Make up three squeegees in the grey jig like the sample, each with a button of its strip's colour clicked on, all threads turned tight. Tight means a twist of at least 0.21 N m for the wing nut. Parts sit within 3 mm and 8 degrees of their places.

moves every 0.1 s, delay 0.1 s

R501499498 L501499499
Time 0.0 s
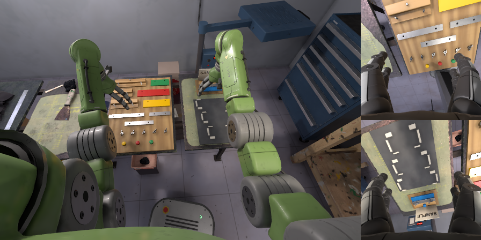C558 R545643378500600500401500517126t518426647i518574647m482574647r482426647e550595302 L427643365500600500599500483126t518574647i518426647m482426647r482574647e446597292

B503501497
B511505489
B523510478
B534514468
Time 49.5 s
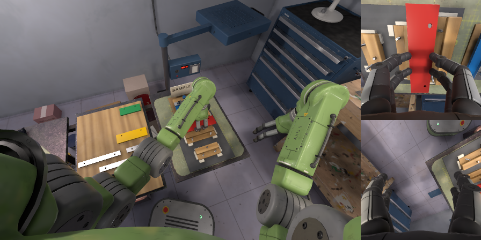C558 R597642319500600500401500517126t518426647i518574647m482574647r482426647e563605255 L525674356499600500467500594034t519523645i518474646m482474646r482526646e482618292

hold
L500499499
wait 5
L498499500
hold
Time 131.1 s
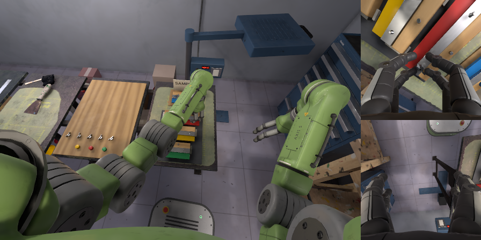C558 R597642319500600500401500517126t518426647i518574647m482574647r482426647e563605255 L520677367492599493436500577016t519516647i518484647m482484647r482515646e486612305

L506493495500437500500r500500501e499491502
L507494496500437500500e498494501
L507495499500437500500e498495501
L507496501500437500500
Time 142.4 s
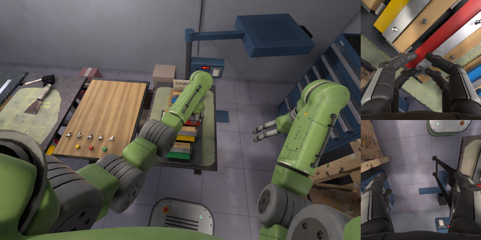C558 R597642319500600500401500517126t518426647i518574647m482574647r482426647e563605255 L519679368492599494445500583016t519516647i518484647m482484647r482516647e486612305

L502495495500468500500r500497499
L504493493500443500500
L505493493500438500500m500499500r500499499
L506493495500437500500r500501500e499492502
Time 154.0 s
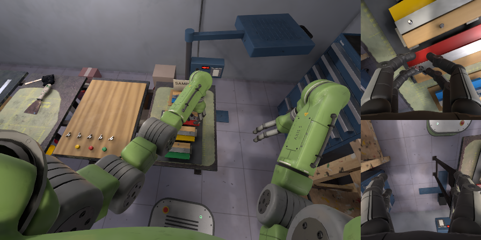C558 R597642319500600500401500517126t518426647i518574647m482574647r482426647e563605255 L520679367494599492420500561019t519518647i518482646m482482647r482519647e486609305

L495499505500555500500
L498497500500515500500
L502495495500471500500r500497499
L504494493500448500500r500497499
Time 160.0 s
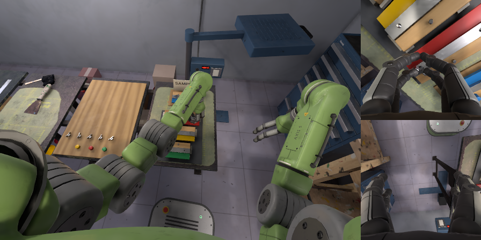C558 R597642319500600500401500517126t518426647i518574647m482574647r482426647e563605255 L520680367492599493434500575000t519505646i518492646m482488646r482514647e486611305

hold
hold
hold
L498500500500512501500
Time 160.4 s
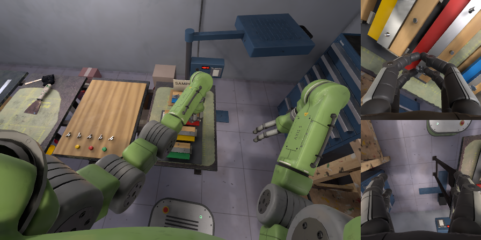C558 R597642319500600500401500517126t518426647i518574647m482574647r482426647e563605255 L519680368491600495450500587000t519505646i518492646m482488646r482514647e486612304

L498500501500521501500
L498500501499517500500
L498500500499508500500
L499500499
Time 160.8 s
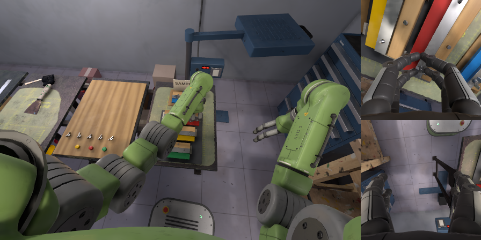C558 R597642319500600500401500517126t518426647i518574647m482574647r482426647e563605255 L519680369490599496467500594000t519505646i518492646m482487646r482514647e486613304

Li500503499
Lt500498499
L499500498500500500500t500503499i500499499m500501499r500497498
L499499498500499500500t500513500i500490500m500495500r500503499
L499499498500497500500t500518501i500485501m500490501r500508500
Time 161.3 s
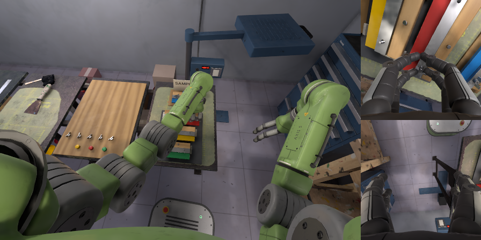C558 R597642319500600500401500517126t518426647i518574647m482574647r482426647e563605255 L519680369490599496467500594000t519505646i518491646m482487646r482515647e486613304

L500498498500495500500t500515501m500490501r500508500
L500498498500491500500m500493500r500507500
L500497498500487500500t500502500i500497500m500497500r500503500
L500497498500484500500r500501500
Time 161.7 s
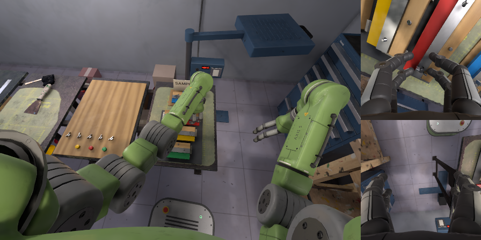C558 R597642319500600500401500517126t518426647i518574647m482574647r482426647e563605255 L519680368491599495459500591030t519523647i518477647m482477647r482523647e486612304

L500495497501483499500t500499500i500500499m500501500r500499500
L496487497504489495500i500501500
L490480496506493492500e482514482
L479480493505485494500e480514482
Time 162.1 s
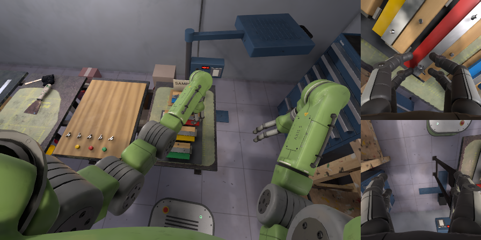C558 R597642319500600500401500517126t518426647i518574647m482574647r482426647e563605254 L519677367494600496441500581030t519523647i518477646m482477646r482523647e484612302

L470485491502472497500
L462491490500464499500
L457495489499461500500
L455496488499460501500
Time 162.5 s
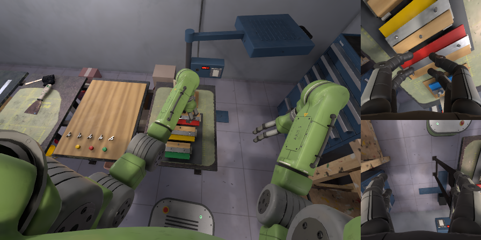C558 R597642319500600500401500517126t518426647i518574647m482574647r482426647e563605255 L508671365501600500418500557030t519523647i518477647m482477646r482523647e475617295

L454496488500460501500
L454497488500460500500
L454497488499460500500
L455497488499460501500
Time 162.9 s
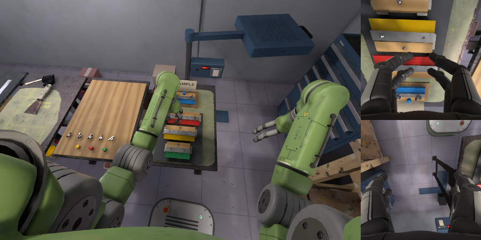C558 R597642319500600500401500517126t518426647i518574647m482574647r482426647e563605255 L489670360501600501400501502030t519523647i518477647m482477646r482523647e466618287

L455498488499460501500
L454499488500460501500
L454500488500460500500
L455500488500461500500e489500487
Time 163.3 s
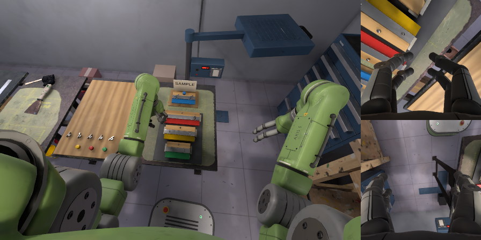C558 R597642319500600500401500517126t518426647i518574647m482574647r482426647e563605255 L471669356500600500415500447030t519523647i518477647m482477646r482523647e460617280

L455500487500461501500e490501489
L453502487500461501500e490501490
L451504487500460501500
L451507487500461500500
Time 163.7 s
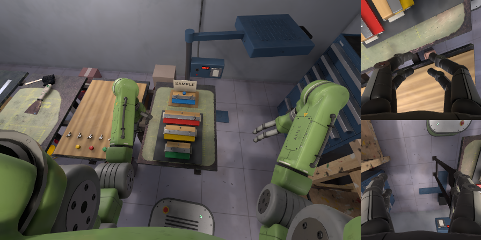C558 R597642319500600500401500517126t518426647i518574647m482574647r482426647e563605255 L452669351500600500457500410030t519523647i518477647m482477646r482523647e455618274

L453508487500463500500
L456509488499462501500
L461508490500462501500
L464508490500463501500
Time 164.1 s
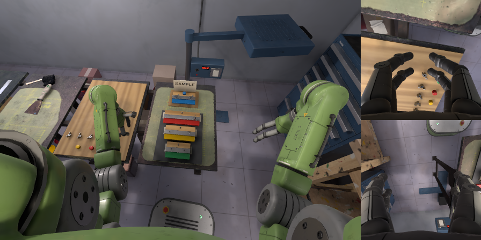C558 R597643319500600500401500517126t518426647i518574647m482574647r482426647e563605255 L432673346501600500511500401030t519523647i518477647m482477646r482523647e452617272

L466509490500467501500
L472507492500473501500
L479506493500480500500
L486503496500487500500
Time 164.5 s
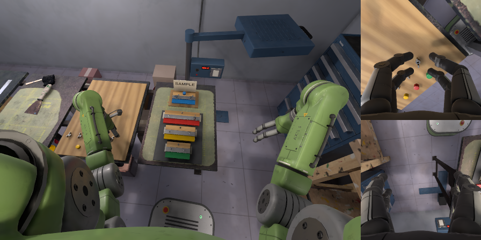C558 R597643319500600500401500517126t518426647i518574647m482574647r482426647e563605255 L418677342500600500556499417030t519523647i518477647m482477646r482523647e449617272

L491502497500493501500
L496500499501497501500
hold
hold
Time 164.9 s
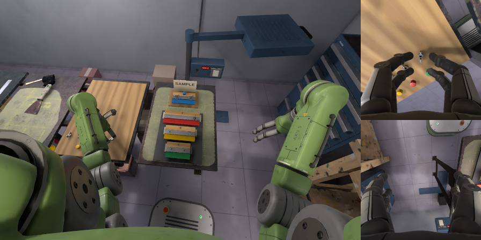C558 R597643319500600500401500517126t518426647i518574647m482574647r482426647e563605255 L414678341500600500567500425030t519523647i518477647m482477646r482523647e448617272

hold
hold
L501499499
hold
L501500499
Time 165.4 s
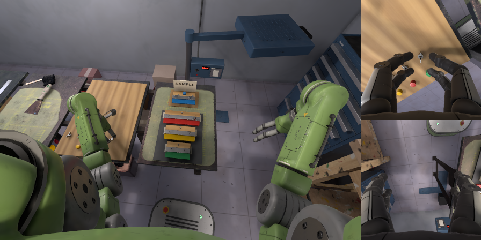C558 R597643319500600500401500517126t518426647i518574647m482574647r482426647e563606255 L414678341500600500566500425030t519523647i518477647m482477646r482523647e448617272

hold
hold
L500499499
L500502499t500494500i500506500m500505500r500495500
L499507499500499500500
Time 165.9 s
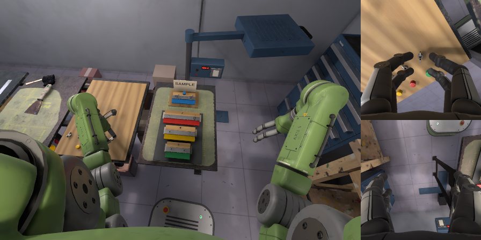C558 R597643319500600500401500517126t518426647i518574647m482574647r482426647e563605255 L414678341500600500566500425029t519523647i518478647m482478646r482523647e448617272

L499511499t500494500i500506500m500505500r500495500
L499513499500499500500t500494500i500506500m500505500r500495500
L500512499t500494500i500506500m500505500r500495500
L500510499t500494500i500506500m500505500r500495500
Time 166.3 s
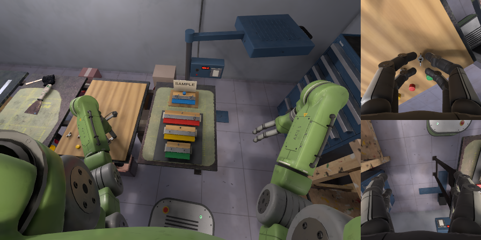C558 R597643319500600500401500517126t518426647i518574647m482574647r482426647e563606255 L414683341500600500567500426013t519514647i518485647m482484647r482516647e448618272

L500508499t500494500i500506500m500505500r500495500
L500508499t500494500i500506500m500505500r500495500
L500506499t500495500i500506500m500505500r500495500
Lm500505500r500495500
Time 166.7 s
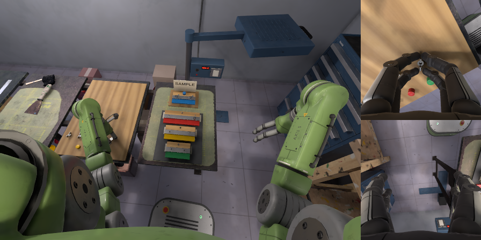C558 R597643319500600500401500517126t518426647i518574647m482574647r482426647e563605255 L414687341500600500567500426000t519507647i518492647m482490647r482510647e448620272

Lm500505500r500495500
Lt500497498i500505497m500504498r500496498
Lt500493497i500510495m500508496r500491496
hold
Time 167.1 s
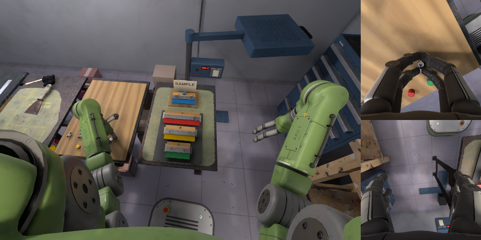C558 R597643319500600500401500517126t518426647i518574647m482574647r482426647e563606255 L414687341500600500567500426000t519505647i518494647m482492647r482508647e448620272

L500494499t500494498i500508497m500507497r500493497
L500484499t500493496i500510495m500508496r500492496
L504473501500499500500t500494497i500508496m500506497r500494497
L511464503t500495498i500507497m500505498r500495498e502490502
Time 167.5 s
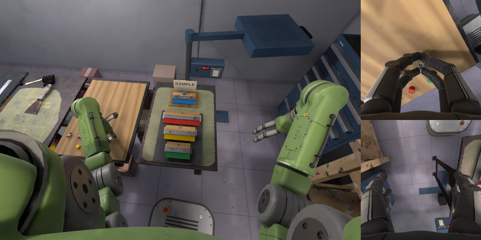C558 R597643319500600500401500517126t518426647i518574647m482574647r482426647e563605255 L414683341500600500567500426000t519505647i518494647m482492646r482508647e448619272

L523466508t500495498i500508497
L536477514t500495498i500508497m500507497r500493497
L546489518500499500500t500494497i500510495m500508496r500492496
L550495519500498500500t500493497i500511495m500509496r500491496
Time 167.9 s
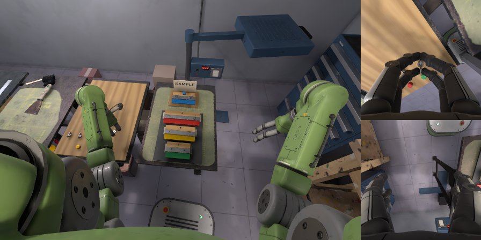C558 R597643319500600500401500517126t518426647i518574647m482574647r482426647e563606255 L425671346500600500568500427000t519505647i518494647m482492646r482508647e450615273

L550496519t500492496i500512494m500510495r500490495
L550497519500499499500t500491496i500514494m500511495r500489495
L549498519500499499500
L549500518500499499500
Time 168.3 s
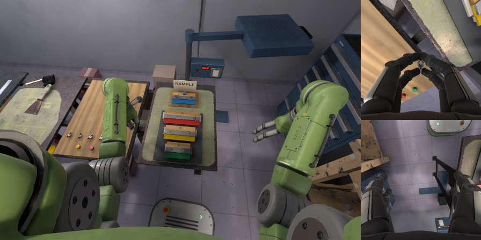C558 R597643319500600500401500517126t518426647i518574647m482574647r482426647e563606255 L446670354499600500570500428000t519505647i518494647m482492646r482508646e454613277

L549502518500499499500
L549504519
L547506518501499499500
L542507516501498499500e514501519
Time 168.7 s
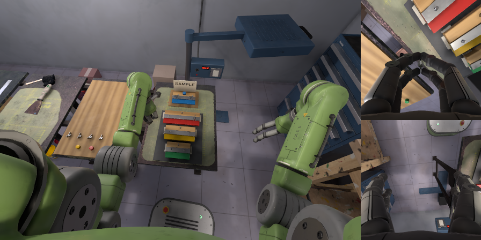C558 R597643319500600500401500517126t518426647i518574647m482574647r482426647e563606255 L467672362499600499571500429000t519505647i518494647m482492646r482508646e459610285

L535507512
L526505509
L517503506
L511502504t500494497i500510495m500507497r500493497
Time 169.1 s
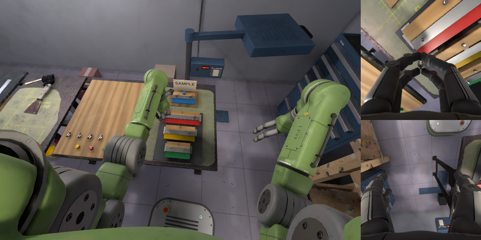C558 R597642319500600500401500517126t518426647i518574647m482574647r482426647e563605255 L480674367500600499572500430000t519505647i518494647m482492646r482508646e464609291

L505501501
hold
Lt500495498i500507497m500504498r500495498
hold
hold
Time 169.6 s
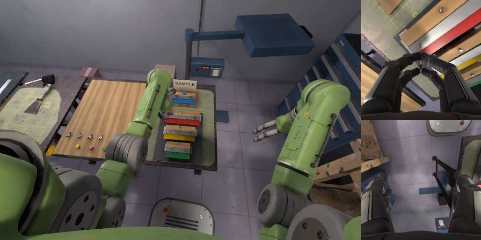C558 R597642319500600500401500517126t518426647i518574647m482574647r482426647e563605255 L482674368500600500572500430000t519505647i518493647m482492646r482508646e465609293

L500499500
L501499501
L505500506
L510502511
L511502512
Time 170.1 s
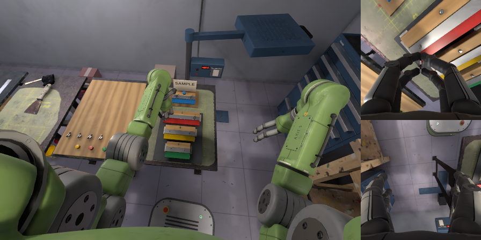C558 R597642319500600500401500517126t518426647i518574647m482574647r482426647e563605255 L483674369500600500572500430000t519505647i518493647m482492646r482508646e466609294

L509503510
L507503507
L505503505i500508497m500506498
L502503502i500507497m500505498
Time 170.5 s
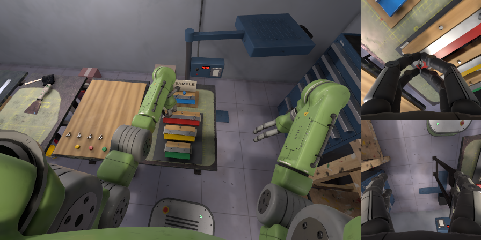C558 R597642319500600500401500517126t518426647i518574647m482574647r482426647e563605255 L487676374500600499572500430000t519505647i518493647m482492646r482508646e468608299

L500503500
L499504498
L499504498
L499504498
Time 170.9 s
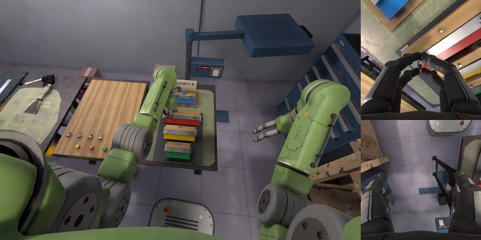C558 R597642319500600500401500517126t518426647i518574647m482574647r482426647e563605255 L488677375500600500572500430000t519505647i518493647m482492646r482508646e468608300

L499502499
L499501499
hold
Lt500495498i500508497m500506498r500494498
